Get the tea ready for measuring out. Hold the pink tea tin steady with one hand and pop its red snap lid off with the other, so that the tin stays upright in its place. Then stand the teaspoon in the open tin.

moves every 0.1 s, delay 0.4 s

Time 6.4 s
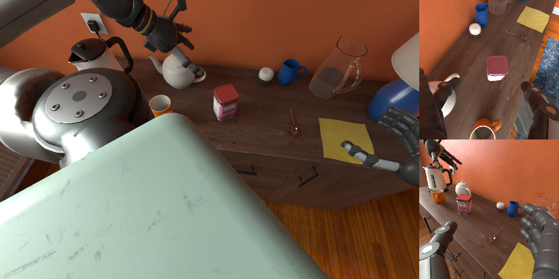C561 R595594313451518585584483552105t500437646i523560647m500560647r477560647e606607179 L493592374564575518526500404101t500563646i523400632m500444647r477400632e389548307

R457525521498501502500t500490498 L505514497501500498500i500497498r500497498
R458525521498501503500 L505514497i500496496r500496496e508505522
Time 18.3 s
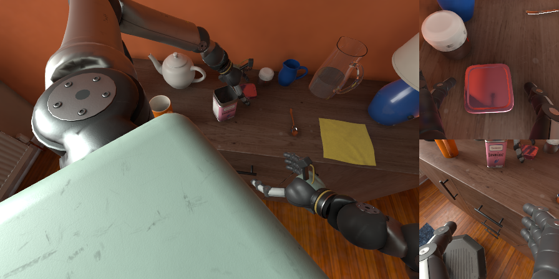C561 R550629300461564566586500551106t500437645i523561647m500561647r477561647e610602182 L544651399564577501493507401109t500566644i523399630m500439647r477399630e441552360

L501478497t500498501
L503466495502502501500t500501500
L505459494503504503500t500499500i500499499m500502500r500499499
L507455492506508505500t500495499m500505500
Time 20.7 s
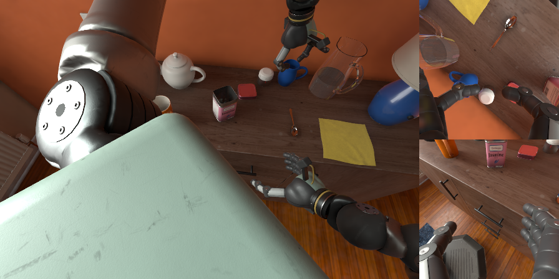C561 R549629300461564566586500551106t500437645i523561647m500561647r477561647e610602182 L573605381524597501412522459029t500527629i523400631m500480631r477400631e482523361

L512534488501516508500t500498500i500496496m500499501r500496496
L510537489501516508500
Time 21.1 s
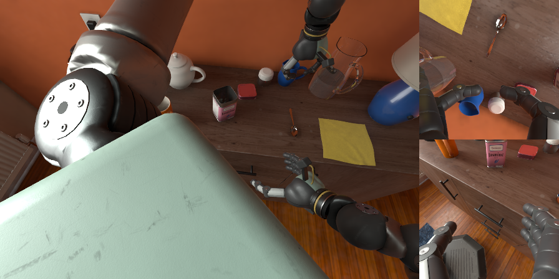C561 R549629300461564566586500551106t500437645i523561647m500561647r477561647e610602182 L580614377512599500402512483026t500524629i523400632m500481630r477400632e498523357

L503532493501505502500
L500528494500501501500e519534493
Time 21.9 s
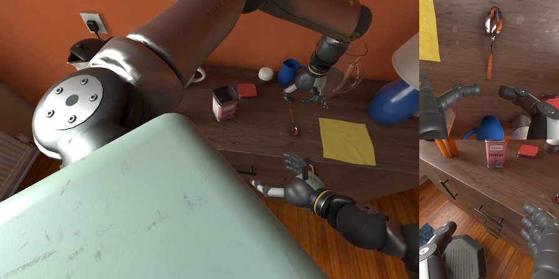C561 R549629300461564566586500551106t500437645i523561647m500561647r477561647e610602182 L587641372499600500401499512025t500523629i523401632m500480631r477401632e519538350

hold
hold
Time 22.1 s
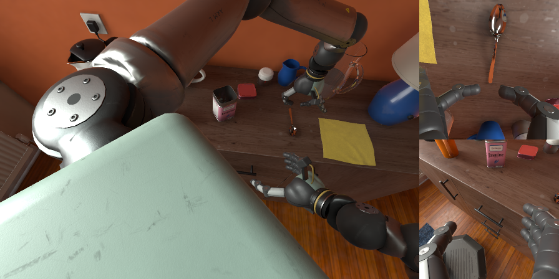C561 R549629300461564566586500551106t500437645i523561647m500561647r477561647e610602182 L587644372499600500401499512025t500523629i523401632m500480631r477401632e520540350

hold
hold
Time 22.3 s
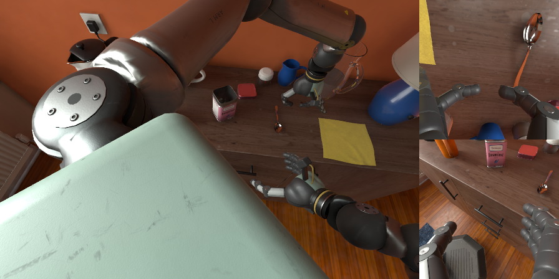C561 R549629300461564566586500551106t500437645i523561647m500561647r477561647e610602182 L587645372499600500401499512025t500523629i523401632m500480631r477401632e520540350

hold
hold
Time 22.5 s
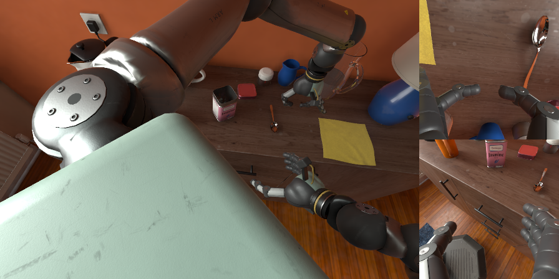C561 R549629300461564566586500551106t500437645i523561647m500561647r477561647e610602182 L587645372500600500401500512025t500523629i523401632m500480631r477401632e520540350

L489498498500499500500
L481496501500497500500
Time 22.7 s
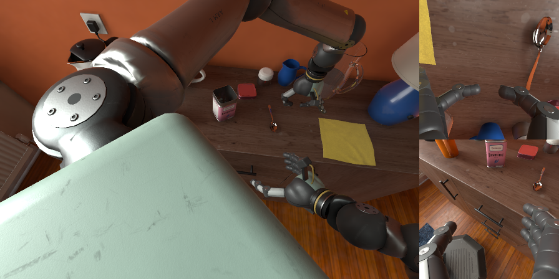C561 R549629300461564566586500551106t500437645i523561647m500561647r477561647e610602182 L587645372500600500401500512025t500523629i523401632m500480631r477401632e520540350

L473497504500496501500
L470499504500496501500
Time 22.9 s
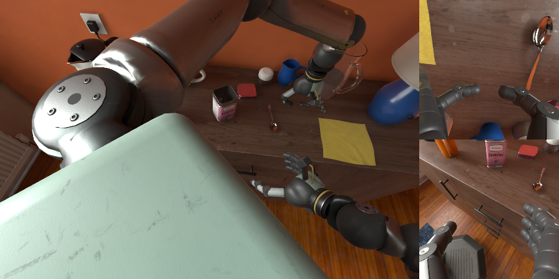C561 R549629300461564566586500551106t500437645i523561647m500561647r477561647e610602182 L587645372500600500401500512025t500523629i523401632m500480631r477401632e520540350

L471500504500497500500
L474501503500497500500
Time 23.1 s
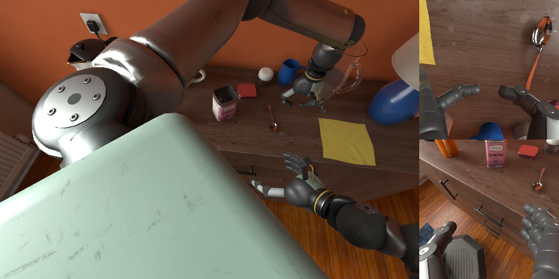C561 R549629300461564566586500551106t500437645i523561647m500561647r477561647e609602182 L586644372500600500401500512025t500523629i523401632m500480631r477401632e518540351

L478502502500497501500
L482503501
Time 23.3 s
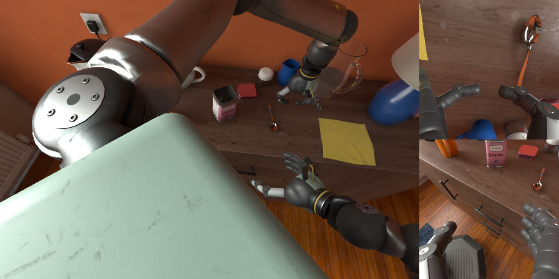C561 R549629300461564566586500551106t500437645i523561647m500561647r477561647e610602182 L581643374500600500400500509025t500523629i523401632m500480631r477401632e513538354

L486503500500498501500
L490503499
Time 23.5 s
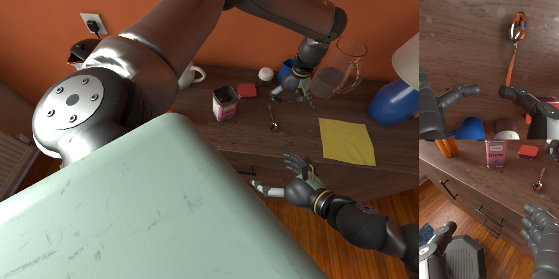C561 R549629300461564566586500551106t500437645i523561647m500561647r477561647e610602182 L575643375500600500400500506025t500523629i523401632m500480631r477401632e507538357

L494503498
L497502497
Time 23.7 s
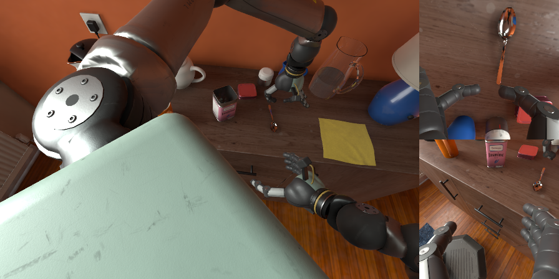C561 R549629300461564566586500551106t500437645i523561647m500561647r477561647e610602182 L571643376500600500400500504025t500523629i523401632m500480631r477401632e503538359

hold
hold
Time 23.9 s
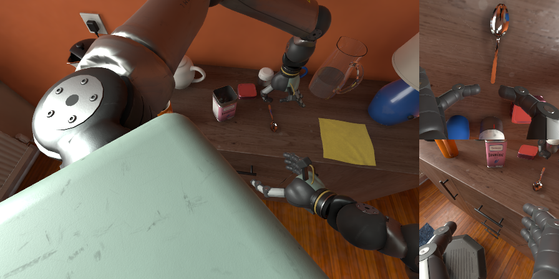C561 R549629300461564566586500551106t500437645i523561647m500561647r477561647e610602182 L568644377500600500400500503025t500523629i523401632m500480631r477401632e501538359

hold
hold
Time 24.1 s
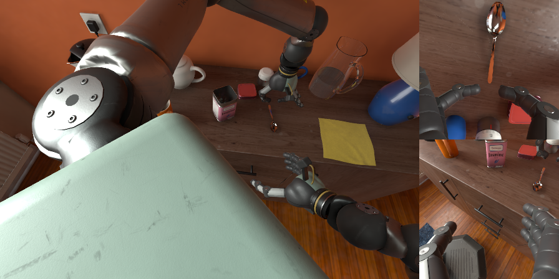C561 R549629300461564566586500551106t500437645i523561647m500561647r477561647e610602182 L566645377499600500400499503025t500523629i523401632m500480631r477401632e500538360

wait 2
L498509497500500499500
L497517497500501498500
L496520498500501498500
L498519498
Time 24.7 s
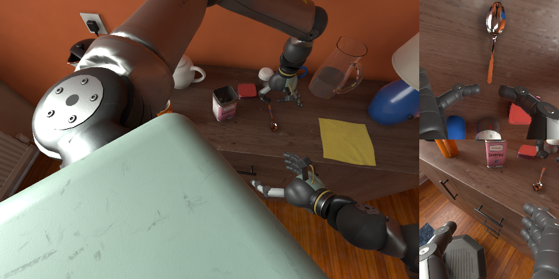C561 R549629300461564566586500551106t500437645i523561647m500561647r477561647e610602182 L566645377499600500400499503025t500523629i523401632m500480631r477401632e500538360

L498517498e514514497
L498515497
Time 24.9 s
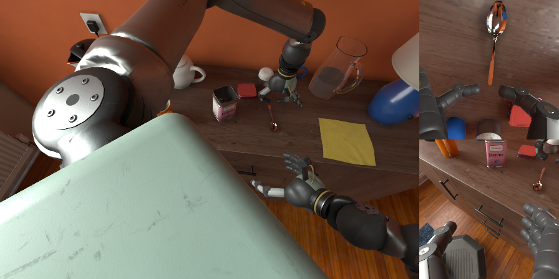C561 R549629300461564566586500551106t500437645i523561647m500561647r477561647e610602182 L566647377501600500400501503025t500523629i523401632m500480631r477401632e499539360

L499511497
L498508496
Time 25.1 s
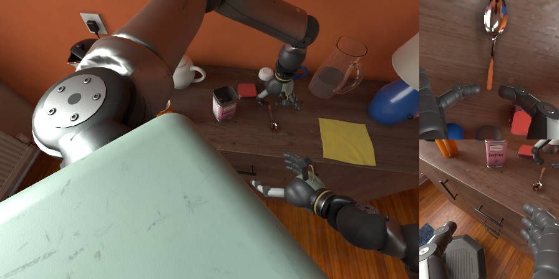C561 R549629300461564566586500551106t500437645i523561647m500561647r477561647e610602182 L566651377502600500400502504025t500523629i523401632m500480631r477401632e499542361

L498505497
hold
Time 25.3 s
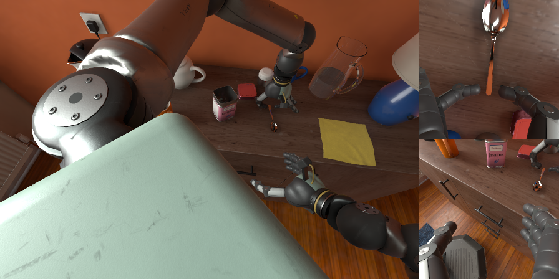C561 R549629300461564566586500551106t500437645i523561647m500561647r477561647e610602182 L566655377502600500400502504025t500523629i523401632m500480631r477401632e499543360

Lt500500501
hold
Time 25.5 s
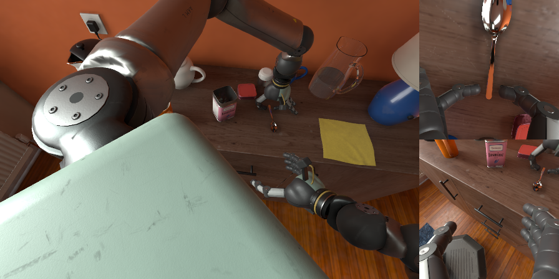C561 R549629300461564566586500551106t500437645i523561647m500561647r477561647e610602181 L566657377502600500400502504025t500522628i523401632m500480631r477401632e500544360

Lt500499501i500497497m500501500r500497497
L499505497t500496501m500505500
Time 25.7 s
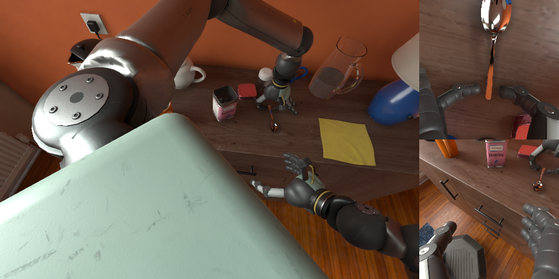C561 R549629300461564566586500551106t500437645i523561647m500561647r477561647e610602182 L566657377502600500400502504024t500522628i523401632m500480630r477401632e500545361

L499506497
Lt500496501
Lm500504500
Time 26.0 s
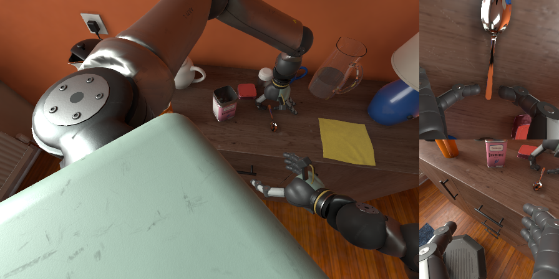C561 R550629300461564566586500551106t500437645i523561647m500561647r477561647e610602182 L566657378502600500400502504024t500522628i523401632m500480630r477401632e501545361

L499506497m500504501
Lt500498502m500504501
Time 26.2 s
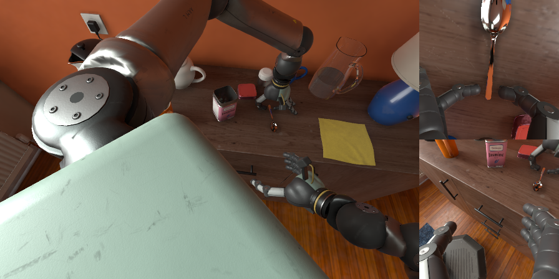C561 R550629300461564566586500551106t500437645i523561647m500561647r477561647e610602183 L566657378502600500400502504023t500522628i523401632m500481630r477401633e501545361

Lt500497502m500504501
Lm500504501
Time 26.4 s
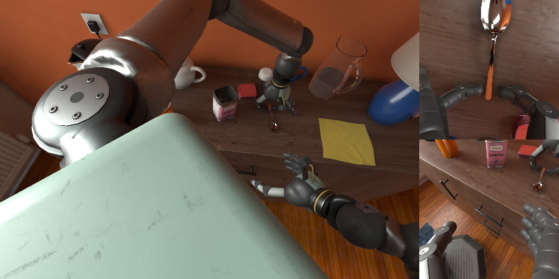C561 R550629300461564566586500551106t500437645i523561647m500561647r477561647e610603183 L566657378502600500400502504017t500519628i523401632m500484630r477401633e501545361

Lt500497501m500504500
Lt500497501m500504500
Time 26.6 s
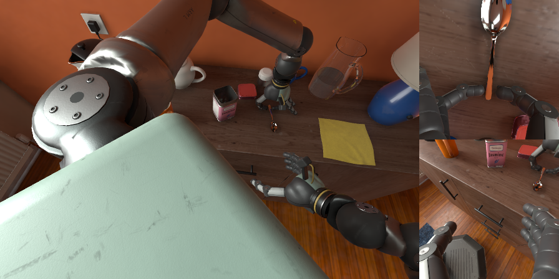C561 R550629300461564566586500551106t500437645i523561647m500561647r477561647e610603183 L566657378502600500400502504014t500518627i523401632m500486630r477401633e501545361

Lt500497501m500504500
Lt500497502m500504501
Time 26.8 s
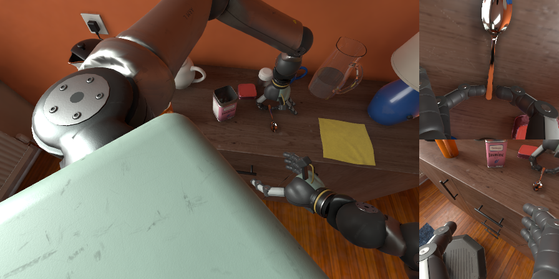C561 R550629301461564566586500551106t500437645i523561647m500561647r477561647e610603183 L566657378502600500400502504011t500517628i523401633m500488630r477401633e501545361

L498504497t500502502m500499501
L498502497t500500501i500497497m500502499r500497497
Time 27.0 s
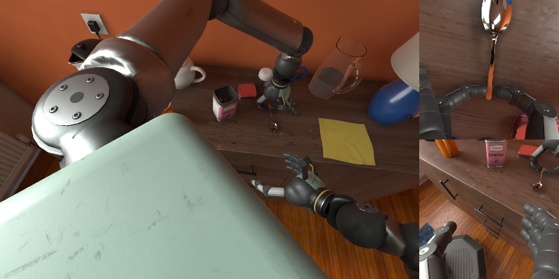C561 R550629301461564566586500551106t500437645i523561647m500561647r477561647e610603183 L566657378502600500400502504008t500516628i523401633m500490630r477401633e501545361

L498498497t500499499i500499499m500504497r500499499
L498494497i500501501m500504498r500501501
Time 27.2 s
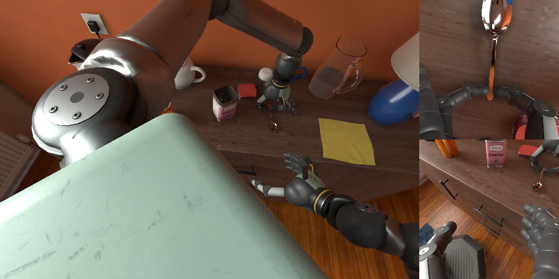C561 R550629301461564566586500551106t500437645i523561647m500561647r477561647e610603183 L566657378502600500400502504004t500514627i523401633m500492629r477401633e501545361

L498489496t500497499i500502502m500505498r500502502
L498486496i500503502r500503502
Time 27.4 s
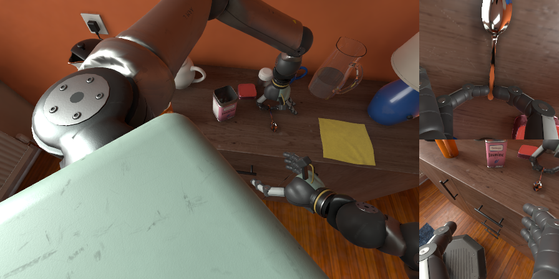C561 R550629301461564566586500551106t500437645i523561647m500561647r477561647e610603183 L566657378503600500400502504003t500514628i523401633m500493630r477401633e501545361

L499483496t500496499i500504503m500505498r500504503
L499480496i500504503r500504503
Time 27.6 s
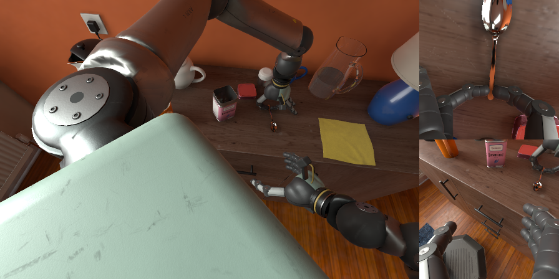C561 R549629300461564566586500551106t500437645i523561647m500561647r477561647e610602182 L566657378502600500400502504003t500514628i523402633m500493630r477402633e500545361

L498479496i500504503r500504503
L499479498i500502501r500501501
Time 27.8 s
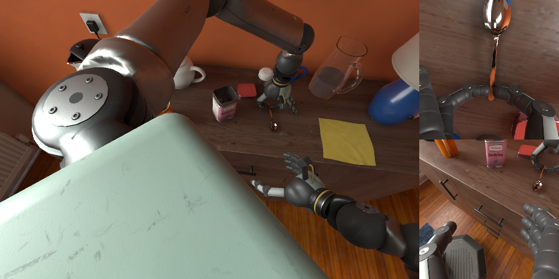C561 R549629300461564565586500551106t500437645i523561647m500561647r477561647e610602181 L566655377502600500400502504003t500514628i523403634m500494629r477404635e499543360

L499482498i500499499r500499499
L499486497i500499499r500498498
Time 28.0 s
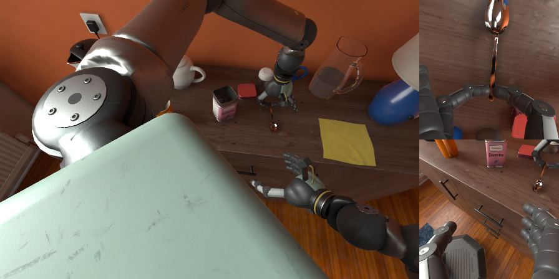C561 R549629299461564566586500551106t500437645i523561647m500561647r477561647e610602181 L566651377503600500400503504002t500514629i523406636m500494630r477406636e498541360

L498493497i500502501
Le513502496
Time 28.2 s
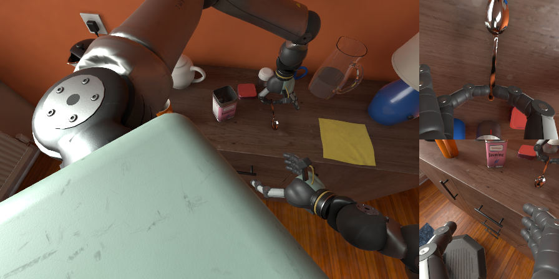C561 R549629300461564566586500551106t500437645i523561647m500561647r477561647e610602181 L566646377503600500400503504002t500514629i523408638m500494630r477408638e497539361

hold
Li500503501
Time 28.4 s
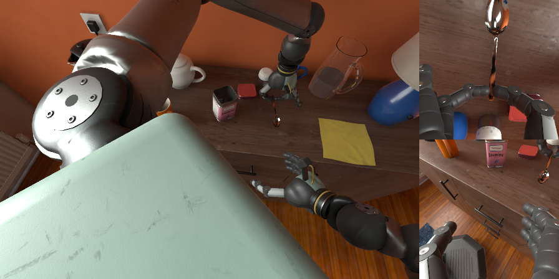C561 R549629300461564566586500551106t500437645i523561647m500561647r477561647e610602182 L566642377503600500400503504002t500514629i523409638m500494630r477408638e496537361

L498499497500501500500
L496491497500505496500
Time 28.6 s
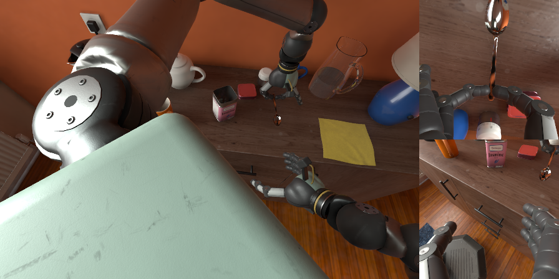C561 R549629300461564566586500551106t500437645i523561647m500561647r477561647e610602182 L566640377502600500400502504002t500514629i523409638m500494630r477410640e496536361

R500502498 L495481497500510493500
L493476497500513491500
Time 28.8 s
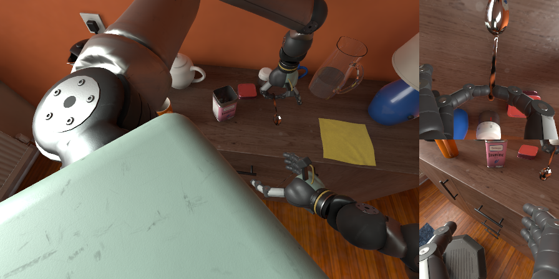C561 R549629300461564566586500551106t500437645i523561647m500561647r477561647e610602182 L566640377502600500400502504002t500514629i523411639m500494630r477411640e496535360

L492474497501514490500
L491475496501514489500
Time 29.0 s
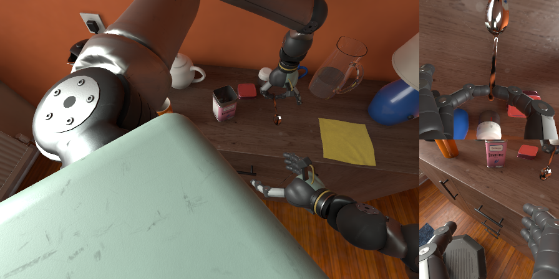C561 R549629300461564566586500551106t500437645i523561647m500561647r477561647e610602182 L566639377503600500400503505002t500514629i523413640m500494630r477411640e496535361

L491476496502514489500
L490477496503514489500
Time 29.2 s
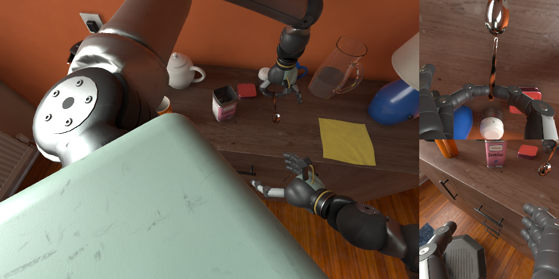C561 R549629300461564566586500551106t500437645i523561647m500561647r477561647e610602182 L565635377508600500401508512002t500514629i523413640m500494630r477411640e490533362

L489477496503514489500m500504498r500495496
L488479496504513490500
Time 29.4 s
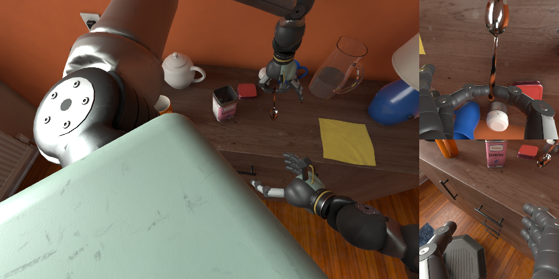C561 R549629300461564566586500551106t500437645i523561647m500561647r477561647e610602181 L564630377516599499404515522002t500514629i523413640m500494630r477411640e482531363

L488480496505513490500
L488481496505513490500
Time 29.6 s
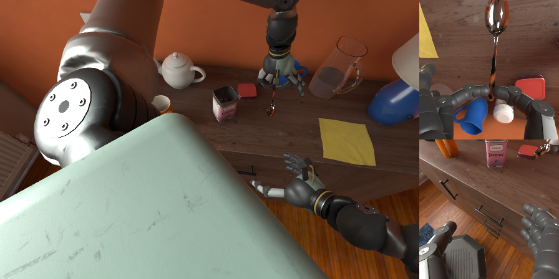C561 R549629300461564566586500551106t500437645i523561647m500561647r477561647e610602181 L562625376524597499408523532002t500514629i523413640m500494630r477411640e473531364

L487482496505513489500
L487483495506513489500
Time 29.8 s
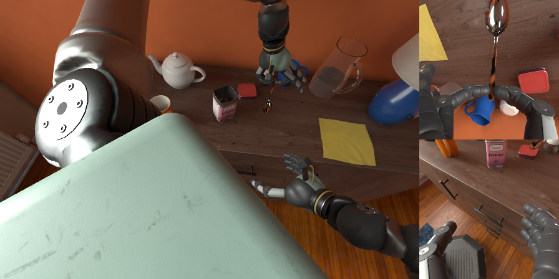C561 R549629300461564566586500551106t500437645i523561647m500561647r477561647e610602182 L560619376532595498415530543002t500514629i523413640m500494630r477411640e464531363

L486484495507512489500
L486485495507512489500
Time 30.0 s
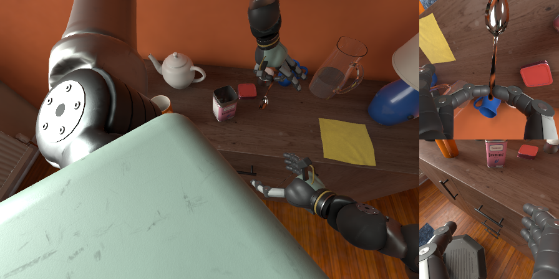C561 R550629300461564566586500551106t500437645i523561647m500561647r477561647e610602182 L558615376539592498422534552002t500514629i523413640m500494630r477411640e456532363

L485486496507512489500
L485487496508511489500
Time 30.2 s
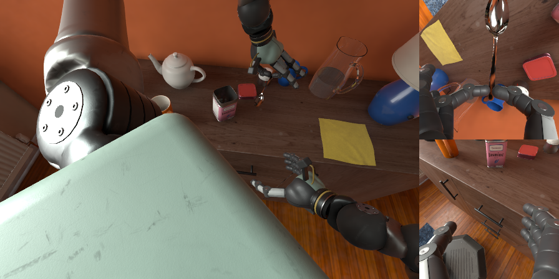C561 R550629300461564566586500551106t500437645i523561647m500561647r477561647e610602182 L556611375547588498431538561002t500514629i523413640m500494630r477411640e448535361

L485489495508510489500
L485490495509510489500
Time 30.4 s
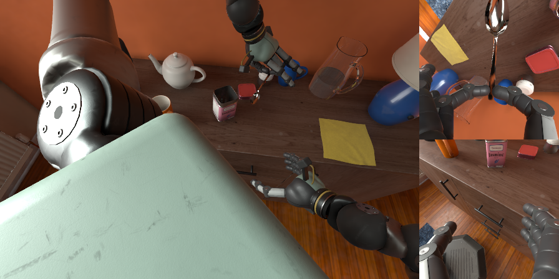C561 R550629300461564566586500551106t500437645i523561647m500561647r477561647e610602182 L553607375554584498440540569002t500514629i523413640m500494630r477411640e440538359

L485490495509510489500
L485491495509510489500
